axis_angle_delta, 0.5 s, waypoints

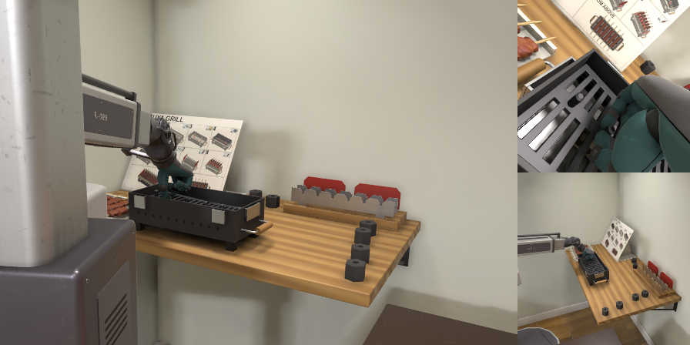R 682 -86 74, -1 0 -100, 96 -29 -1, 0, tips 18 38 105, 19 55 104, 7 33 70, -8 28 64, -17 31 56. Base. Camera -587 -400 427, 98 6 -20, 7 -100 3

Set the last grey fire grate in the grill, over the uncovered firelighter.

position: 0.0 0.1 -0.3; rotation: 0.23 -0.97 -0.02 0.1; thumb: 0.4 2.5 -2.2; index: 0.5 -2.1 -1.9; middle: 0.0 0.0 0.0; ring: 0.0 0.0 -0.2; little: 0.0 0.0 0.1
base: 0.0 0.0 0.0
